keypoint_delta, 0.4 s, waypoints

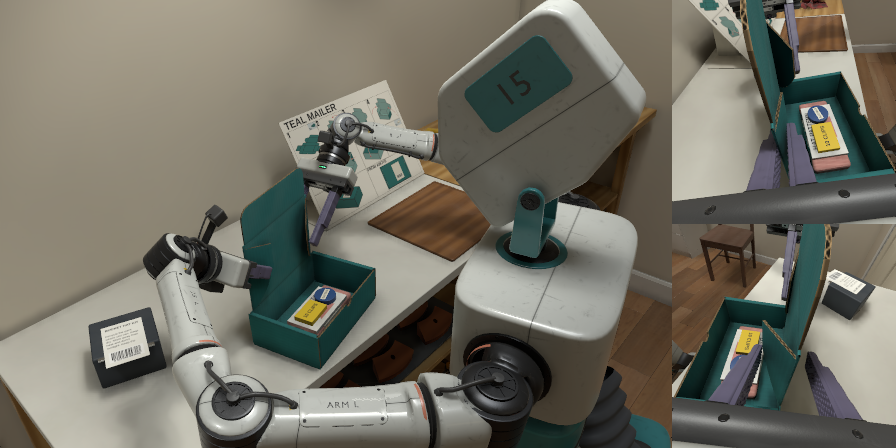R -108 653 1022, -39 62 -68, -87 0 50, 60. L -177 654 902, 40 61 68, 86 0 -51, 9. Base. Camera 1606, -3 52 85, 100 5 0

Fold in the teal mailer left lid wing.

R534483561509501495491501506 L500500500496500503504500498 B500500500
